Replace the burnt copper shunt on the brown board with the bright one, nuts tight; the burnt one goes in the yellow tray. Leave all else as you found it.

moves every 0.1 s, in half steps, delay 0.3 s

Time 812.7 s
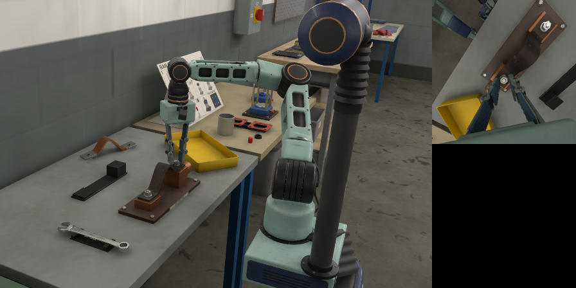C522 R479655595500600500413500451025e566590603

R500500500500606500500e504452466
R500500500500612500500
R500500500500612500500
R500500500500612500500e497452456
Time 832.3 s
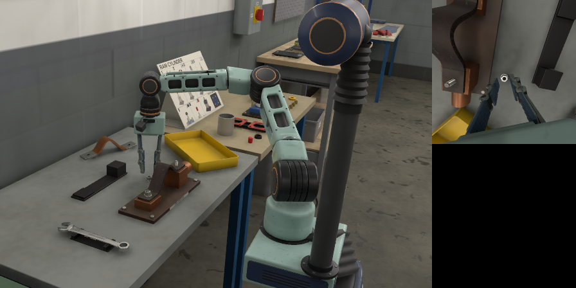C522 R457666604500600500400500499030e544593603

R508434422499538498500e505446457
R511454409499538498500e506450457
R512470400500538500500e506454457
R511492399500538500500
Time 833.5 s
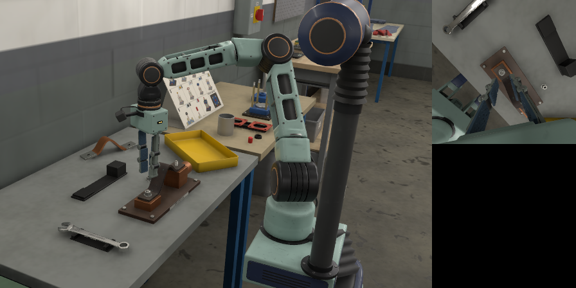C522 R462651557500600501433499574032e545565578

R500498500498594501500
R498500501500594500500
R498500501500592500500e497476454
R500500500500592500500
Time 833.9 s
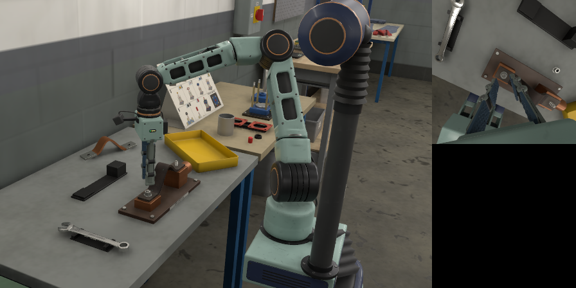C522 R462653556500600500483500599032e545559568

R501500502500594500500
R499500498500592500500e495486461
R500498500500592500500
R501500502500592500500
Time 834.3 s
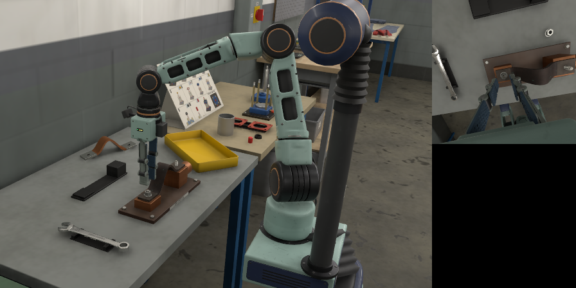C522 R462653557500600500551500586032e544554558

R500500500500586500500
R500502500500558500500e497498488
R500504500500530500500
R500504500500514500500
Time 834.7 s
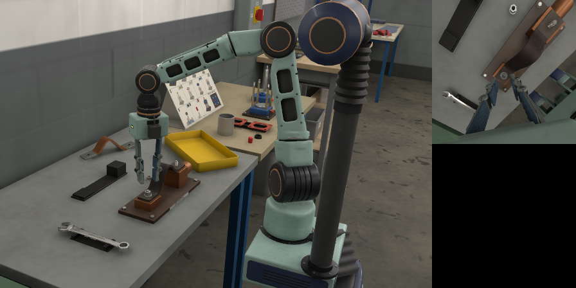C522 R462653557500600500591500541032e544552552

R499504498500510500500
hold
hold
hold
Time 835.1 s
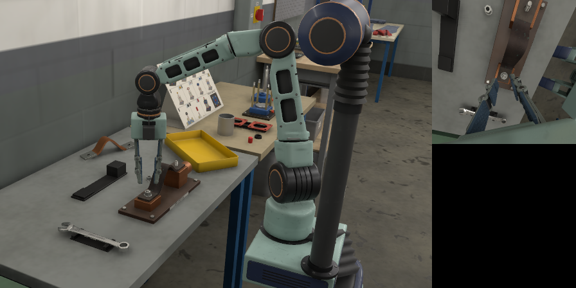C522 R462654557500600500599500512032e543552550

R500510500
R500520500
R502530499
R502532499
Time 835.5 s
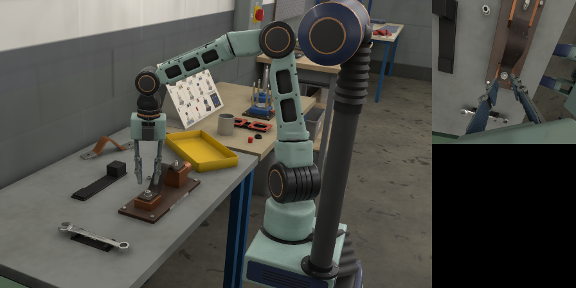C522 R462654556500600500600500510032e543552551

R499528498
R500522500
R500514500
hold
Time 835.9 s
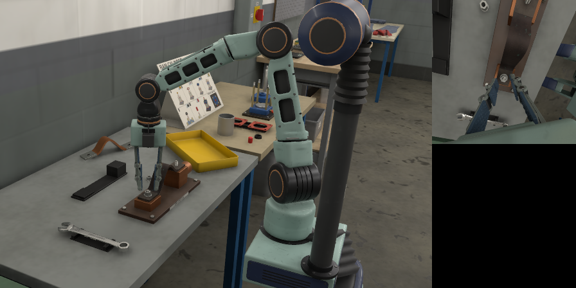C522 R462660556500600500600500510032e541553553

hold
R500498500502500499477
hold
hold
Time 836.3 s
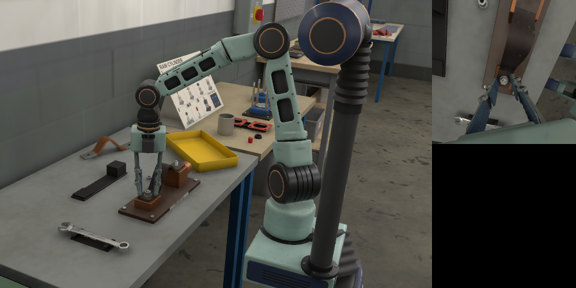C522 R462663556500600500600500510032e540554554

hold
hold
hold
hold
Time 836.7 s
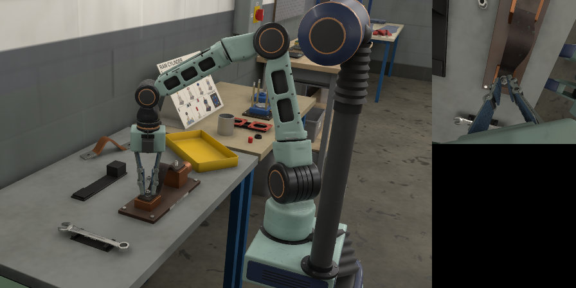C522 R462663556500600500600500510016e540554554

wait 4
R499500503
hold
hold
R501500502500454500500e504506520
R501500502498408501500
R499500503498390501500
R499500503498388501500e506518547
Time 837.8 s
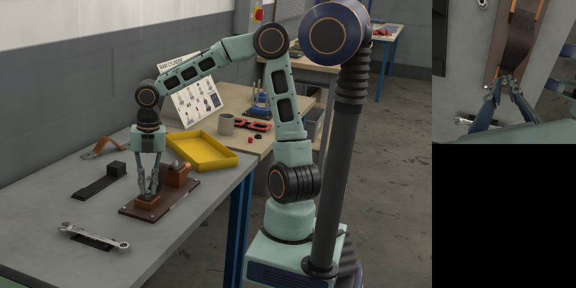C522 R462663556500600500599500513016e540554554

R499500503500388500500
R499500503500390500500e505526556
R499500503498388501500
R499500503498388501500
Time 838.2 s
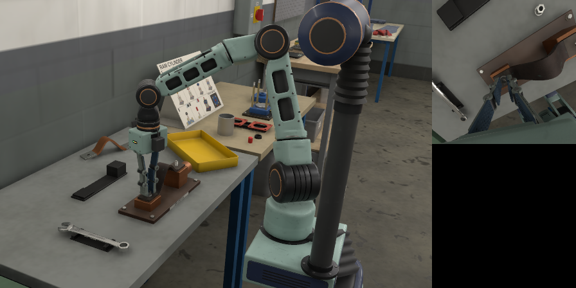C522 R462663556500600500549500587016e541558564

R499500503498388501500e502540559
R499500503498390501500
R499500503498388501500e498548561
R499500503500388500500
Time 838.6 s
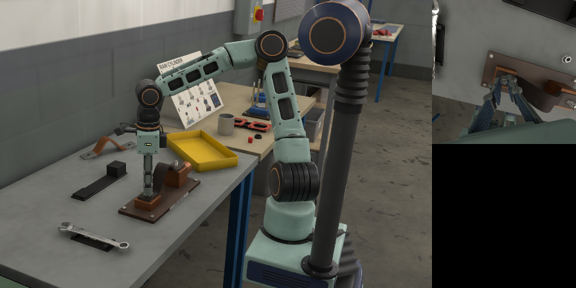C522 R462663556500600500478500598016e542563573

R499500503500388500500e494552554
R499500503498388501500
R499500503498388501500
R499500503498388501500e489554543
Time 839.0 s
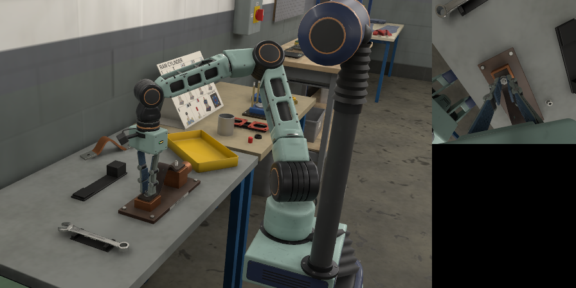C522 R462663556500600500408500540016e541575588

R499500503500388500500
R499500503500388500500e488556535
R499500503501388502500
R499500503498390501500
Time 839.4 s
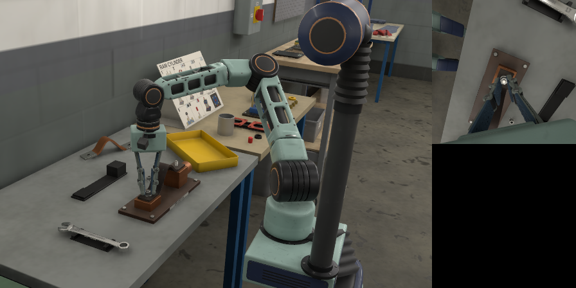C522 R462663556501600500405501468016e539583595

R499500503498388501500e484554526
R500500504500394500500
R500500504501434502500
R500500504500478500514
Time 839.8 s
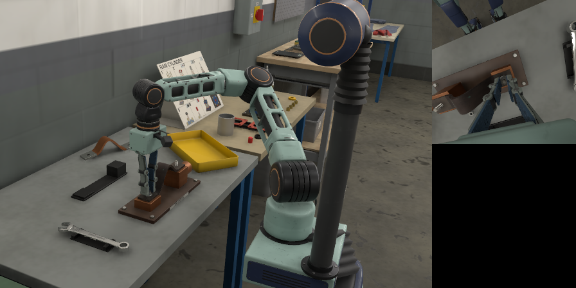C522 R462663556501600500459500409016e536594601

R499500503500496500509
hold
hold
R502500499500508500500
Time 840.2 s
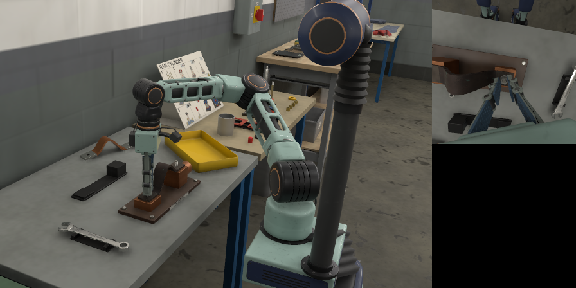C522 R462663557500600500499500400025e534601604

R502500499500546500500e506484493
R500500500500588500500
R500500500500608500500e513454480
R500498500502612499500
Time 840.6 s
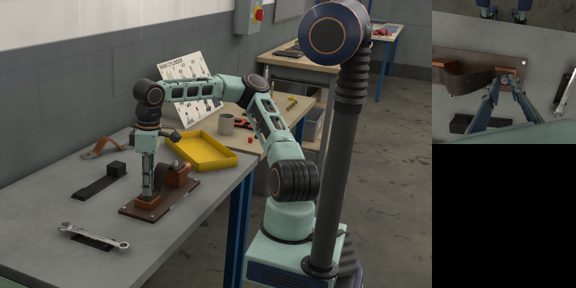C522 R462663557500600500485500401025e535600604

R500500500500614500500e513450473
R499500498500610500500
R500500500500610500500e513452469
R500498500500612500500
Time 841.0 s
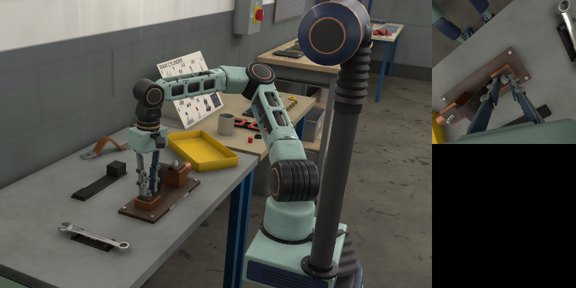C522 R462663556500600500423501436025e537591600

R501500502500614500500e512450461
R500500500500612500500
R499500498500612500500e508450454
R502498499500610500500
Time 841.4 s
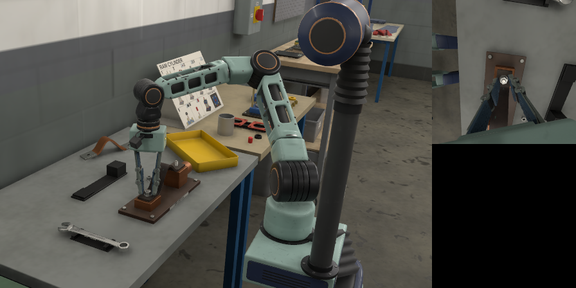C522 R462663557500600500401500513025e540580593

R500498500500610500500e505456448
R500500500502610499500
R500500500500612500500
R500498500500612500500e499466444
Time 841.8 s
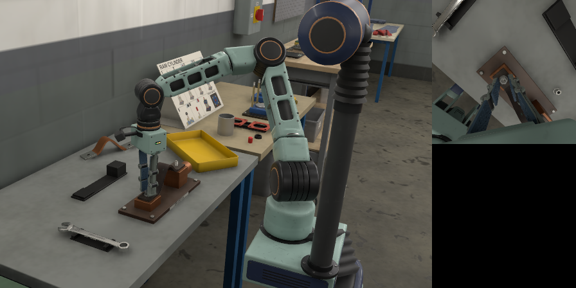C522 R462663557500600500444500583025e542569583

R500500500500612500500
R500500500500610500500e495474448
R499500498500610500500
R500500500500604500500
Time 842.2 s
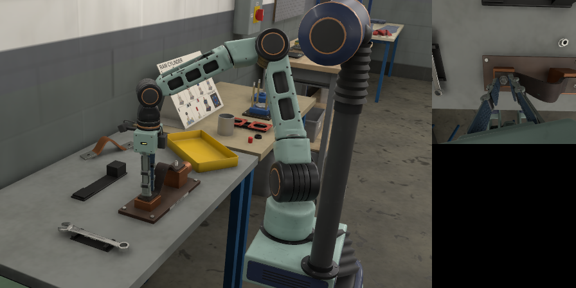C522 R462663557500600500535500594025e542559567

R500500500502564499500
R500498500500522500500
Re502502506
R500500500500498500484
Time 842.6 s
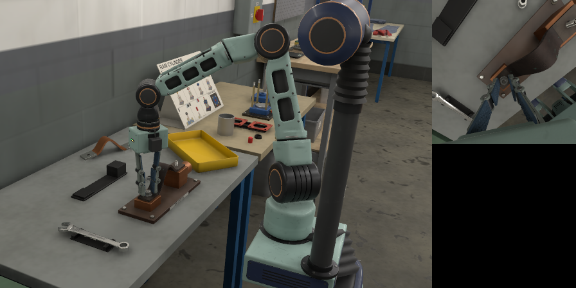C522 R462663557500600500585500552025e541556559

hold
hold
hold
hold
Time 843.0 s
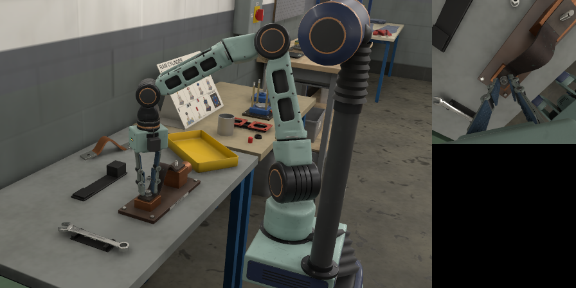C522 R462663556500600500587500549017e541555558

hold
R500500500500494500500
R500500500500454500500
R500500500500412500500e505516539
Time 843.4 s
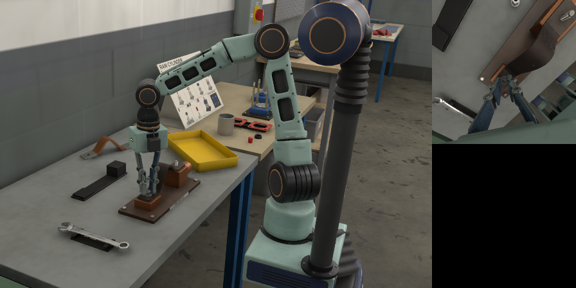C522 R462663556500600500587500549016e541555558

R501500502500392500500
R501500502498388501500
R501500502498388501500e504532559
R501500502498388501500
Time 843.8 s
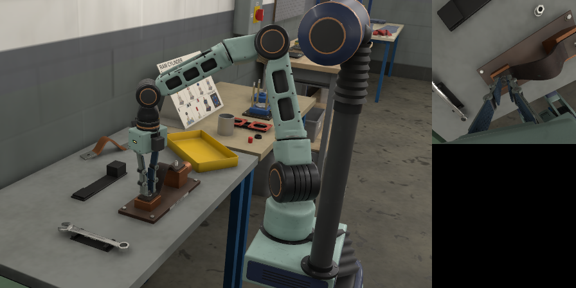C522 R462663556500600501549499587016e542558565

R501500502500388500500e501540562
R501500502500388500500
R501500504500390500500
R501500504497390499500e494550556
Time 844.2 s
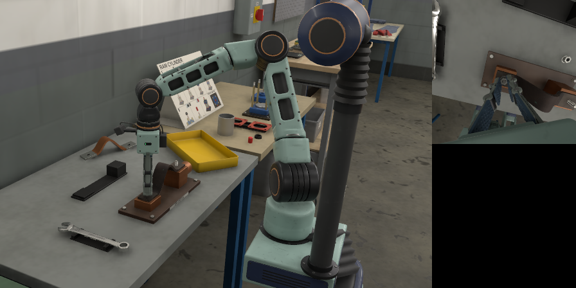C522 R462663556500600500468500595016e542565577

R501500504499390498500
R500500504500388500500e490556551
R500500504500390500500
R500500504500388500500
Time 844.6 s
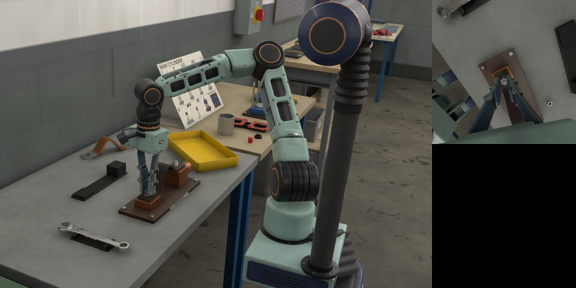C522 R462663556500600500413500549016e542573586

R500500504500388500500e489554537
R500500504500388500500
R500500504498390501500
R500500504498388501500e485554527
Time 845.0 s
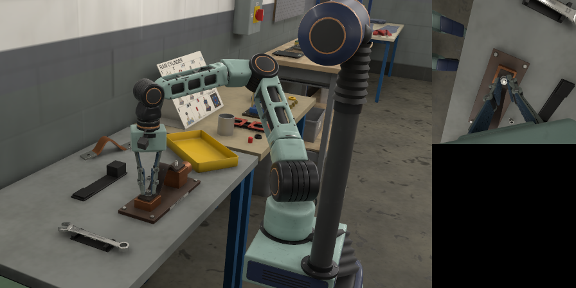C522 R462663556500600500405500468016e539584595

R500500504501390502500
R500500504501394502500
R499500503500434500500e489530511
R499500503500476500515
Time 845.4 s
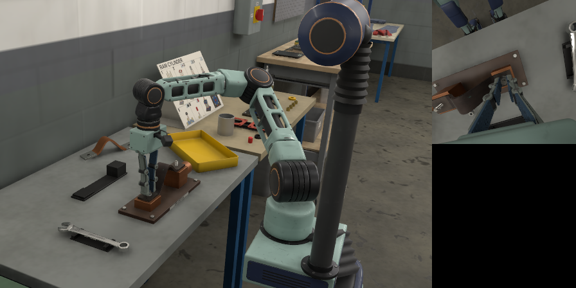C522 R462663556500600500469500405016e536598603

R499500503500496500509
R499500503
hold
hold
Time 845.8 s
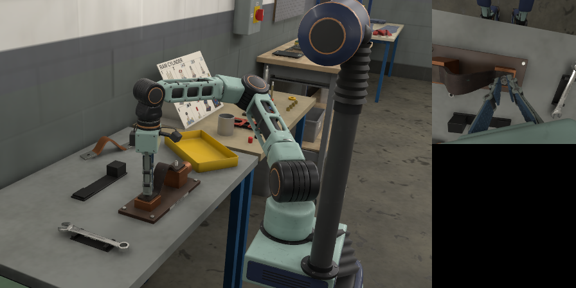C522 R462662557500600500499500400025e534602605

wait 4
R501500497
hold
R500500500
hold
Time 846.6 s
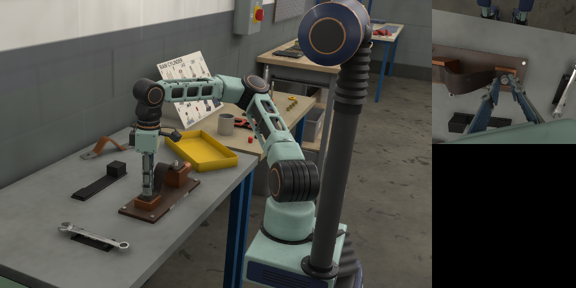C522 R462662557500600500499500400025e534602604

R500500500500508500500
R500500500500546500500
R500500500502588499500e512462487
R500500500500608500500
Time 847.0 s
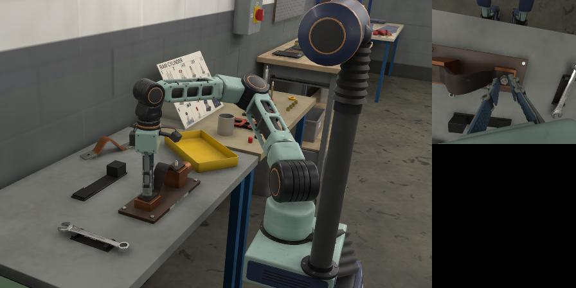C522 R462662556500600500498500400025e534602604

R500500500500612500500
R500498500500612500500e516452474
R499498498500610500500
R500500500500612500500
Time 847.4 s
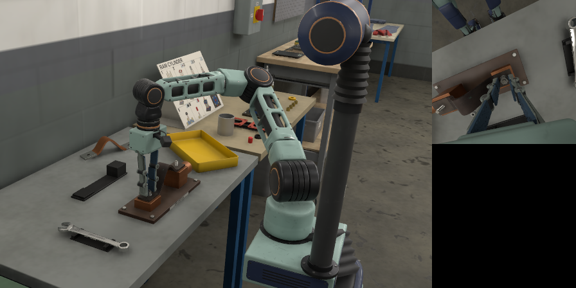C522 R462663556500600500438500421025e536595602

R500500500500612500500e512450465
R500500500500612500500
R500500500500612500500e509450458
R500498500502612499500
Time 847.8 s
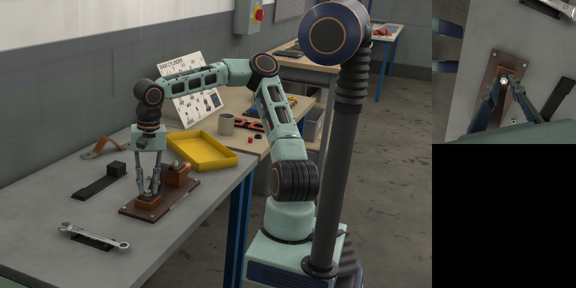C522 R462663556500600500400500493025e540583595

R500498500500612500500e506454450
R499500498500612500500
R502500499500610500500
R500500500500610500500e502462445
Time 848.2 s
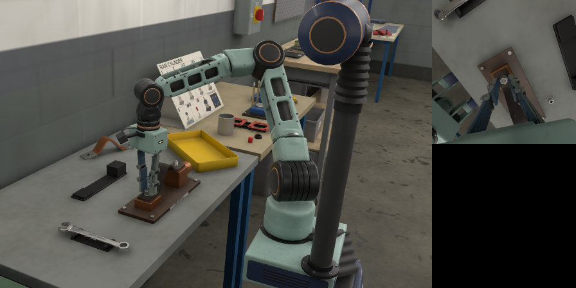C522 R462663556500600500436500577025e542570583

R500500500500610500500
R500500500500612500500e498468445
R500498500502610499500
R500500500502610499500e495478450
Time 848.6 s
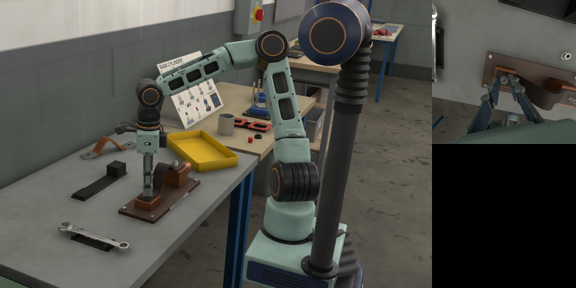C522 R462663556500600500514500599025e542561570

R499500498500604500500
R500500500500564500500
R501498502500524500500
R500500500
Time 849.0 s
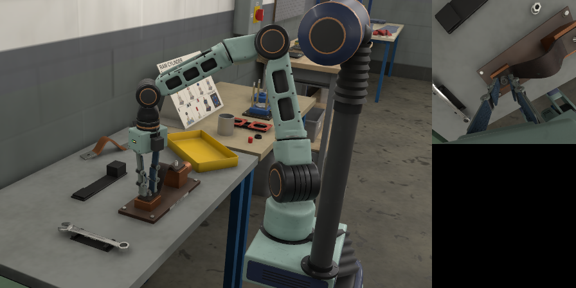C522 R462663556500600500582500558025e541556560

R500500500500500500484
hold
hold
hold
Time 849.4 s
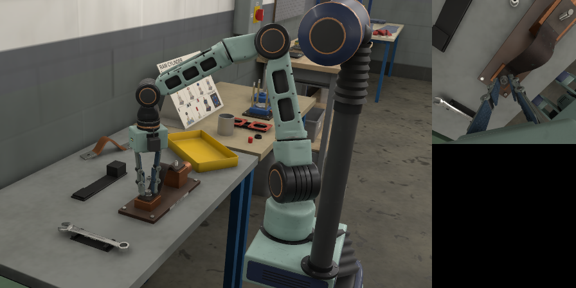C522 R462662556500600500587500549025e541555558

hold
hold
R500500500500492500500
R500500500500452500500
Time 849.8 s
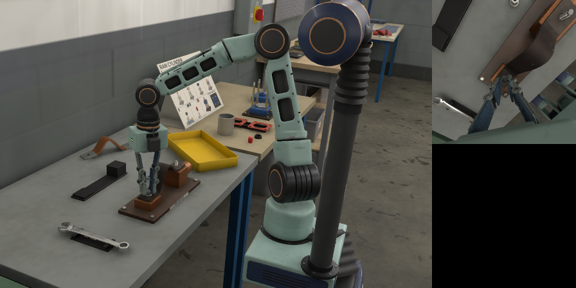C522 R462662556500600500587500549016e541555558

R500500500500410500500e505516539
R500500500498392501500
R500500500498390501500e505526556
R500500500498388501500
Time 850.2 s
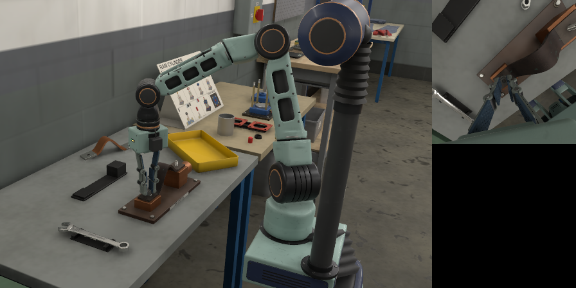C522 R462662556501600500573499568016e541556560

R500500500498390501500e503536561
R500500500498388501500
R500500500498390501500
R500500500498388501500e496548560
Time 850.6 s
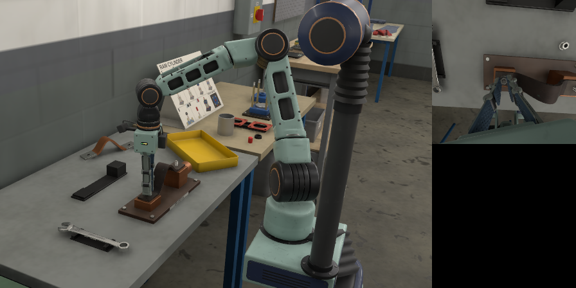C522 R462662556500600501498499600016e542561571

R500500500498388501500
R500500500497388499500e491554553
R500500500500390500500
R500500500500390500500e489554543
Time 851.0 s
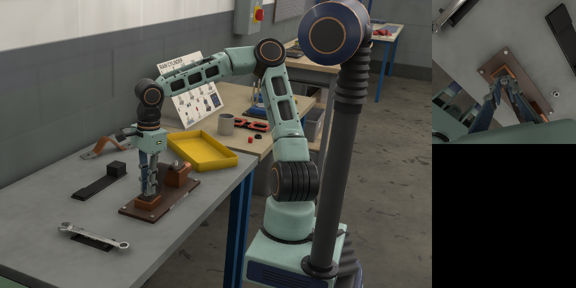C522 R462662556500600500418500557016e542573586

R500500500498388501500
R500500500497388499500
R500500500500388500500e485554534
R500500500500388500500
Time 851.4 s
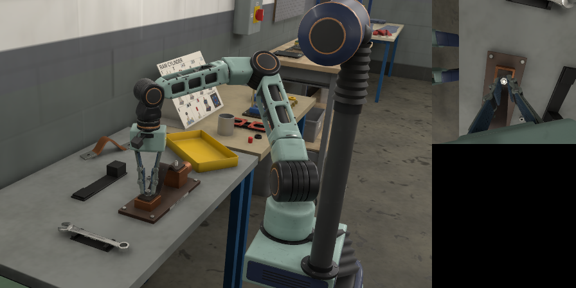C522 R462662556500600500402500478016e539584596

R501500502498388501500
R501500502498390501500e485552523
R501500502500396500500
R501500502500436500500
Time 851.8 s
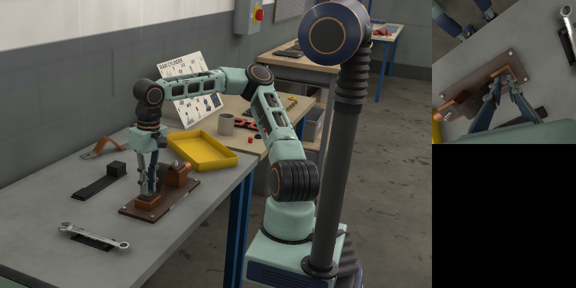C522 R462662556500600500451500413016e536595602

R501500502500476500514
R501500502500496500509
hold
hold
